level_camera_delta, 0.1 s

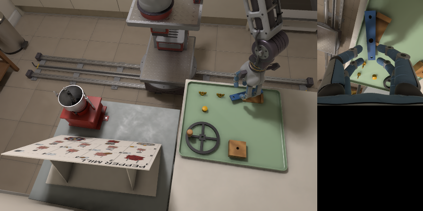R 288 762 463, -3 100 2, 24 2 -97, 33, tips 18 -25 147, 18 24 147, -18 25 147, -18 -25 147. Base. Camera 832, -6 88 46, 100 7 0

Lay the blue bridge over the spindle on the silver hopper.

R515504502499499500500t500500500i500500500m500500500r500500500 B500500500
